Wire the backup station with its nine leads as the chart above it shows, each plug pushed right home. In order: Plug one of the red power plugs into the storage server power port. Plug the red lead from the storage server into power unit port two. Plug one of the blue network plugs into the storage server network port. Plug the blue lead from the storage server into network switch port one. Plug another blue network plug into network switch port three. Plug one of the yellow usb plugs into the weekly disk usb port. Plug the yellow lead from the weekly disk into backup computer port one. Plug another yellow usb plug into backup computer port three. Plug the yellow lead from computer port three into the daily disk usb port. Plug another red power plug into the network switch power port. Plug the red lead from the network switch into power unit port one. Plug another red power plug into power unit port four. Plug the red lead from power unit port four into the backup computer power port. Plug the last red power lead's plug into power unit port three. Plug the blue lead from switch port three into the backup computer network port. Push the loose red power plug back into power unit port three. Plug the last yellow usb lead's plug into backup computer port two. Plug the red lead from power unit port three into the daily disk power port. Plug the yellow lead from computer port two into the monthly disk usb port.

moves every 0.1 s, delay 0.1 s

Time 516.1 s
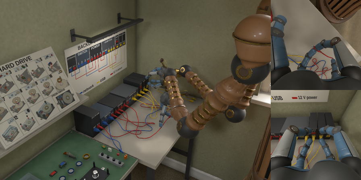C530 R522715664424544548564564543042t500469679i531500679m500531679r469500679e631707544 L551745592509599487579485441002t500511661i621500674m500489661r384500677e558696500

L497497499498497497500i496500503
L497497499498497497500e490494504
L498498499499497497500
L497498499499497498500e490495502
L498497499499497498500
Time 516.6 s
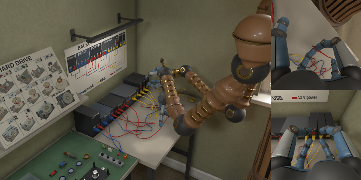C530 R522715664424544548564564543042t500469679i531500679m500531679r469500679e631707544 L550745592515598484582479446002t500511661i616500677m500489661r384500677e553694501

L497497499499496497500e490494503
L496497498497494494500e486491504
L486496498493484485500e479484509
R500500497 L477495498490473476500e473480511
R500501492496499501500e508503506 L473493497492469470500e467479502
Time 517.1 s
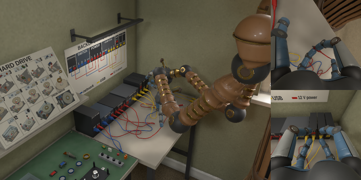C530 R523715664424544548564564543042t500469679i531500679m500531679r469500679e631707544 L546743591535592481585461466002t500511661i616500677m500489661r384500677e544687504

R500501485491499504500e517505510 L473492496496468468500e468484491
R501501476485498507500e519505507 L472489495499468468500e479494484
R501502467480496509500e517504503 L474487494503468469500e493505480
R500504459474495512500e508500494 L476486493507468469500e504514473
R499506454470495513500e497496483 L478487493511468470500
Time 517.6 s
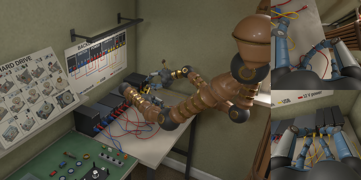C530 R522717651417545533554580526042t500469679i531500679m500531679r469500679e638708542 L532736591583554515553416512002t500511661i616500677m500489661r384500677e536687494

R499506453469495514500 L478487494514467473500
R499506453469494514500 L478489494515466477500
R500507454470494513500 L478492494514465483500e542531463
R500507456471495513500 L479494495512465488500
R499507455471495513500 L475495495509463493500
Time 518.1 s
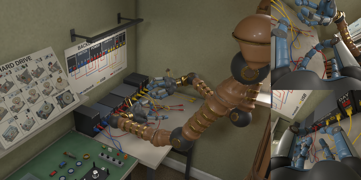C530 R521721625405531502530593477042t500469679i531500679m500531679r469500679e632703527 L519729590567508574506400506002t500511661i616500678m500489661r384500677e557703475

R498508454470494513500e487490481 L471496495505461497500
R499507458472494513500e487490483 L470494495502466498500
R499506464476495511500 L471493496501474499500
R499505474483497508500 L477493498501484500500
R499503483489498505500 L485493499501492501500
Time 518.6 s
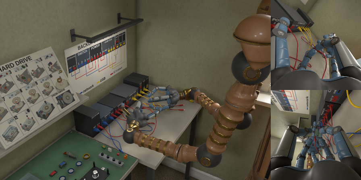C530 R520724601401505485514575436042t500469679i531500679m500531679r469500679e626697517 L501725589516500599499400500002t500511661i616500678m500489661r384500677e578710466

R500501491494498502500 L492495500500496501500
L498498500500498500500
L502499500
hold
hold
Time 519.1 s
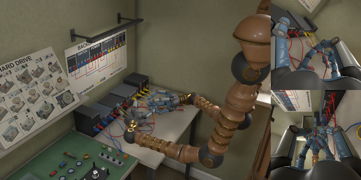C530 R520724598402501483513571430042t500469679i531500679m500531679r469500679e626697516 L497724589511500599500400500002t500511661i616500678m500489661r384500677e579710466

hold
hold
R501500501 L502499501
hold
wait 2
R499498496t500505500i494500500m500495500r506500500
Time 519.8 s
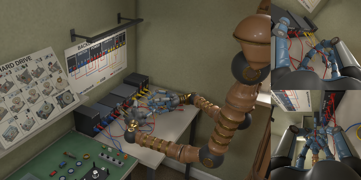C530 R520724598402501483513571431042t500469679i531500679m500531679r469500679e626697517 L498724589511500599500400500002t500511661i616500678m500489661r384500677e579710466

R496498492500501500500
R491497488500501499500t500505500m500495500r506500500
R486497484t500505500i494500499m500495500r506500499
R481498483500501499500t500501500i498500499m500499500r502500499
R479498484499501499500t500505497i492500496m500492496r508500496e491492490
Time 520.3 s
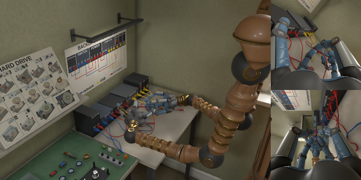C530 R513723591401502484513570430029t500476679i524500679m500525679r477500679e625694512 L498724589511500599500400500002t500511661i616500678m500489661r384500677e579710466

R482499488t500502500i498500500m500498500r502500500e491494494
R485500492t500504499i495500498m500494498r505500498
R491499496t500507497i490500495m500489495r510500495
R496499499t500500501i501500501m500500501r498500501
Rt500501500i499500500m500499500r501500500
